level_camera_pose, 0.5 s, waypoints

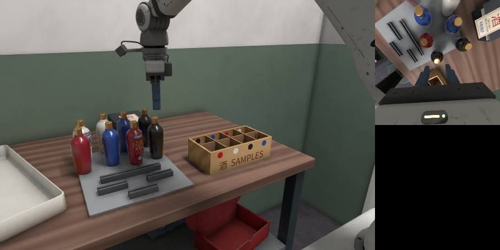R -87 187 712, 0 100 0, -10 0 99, 40. Base. Camera 363, 0 33 94, 100 0 0
R478547428500600500490500599040 B500500500

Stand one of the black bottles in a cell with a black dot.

R476548428500600500493500600040
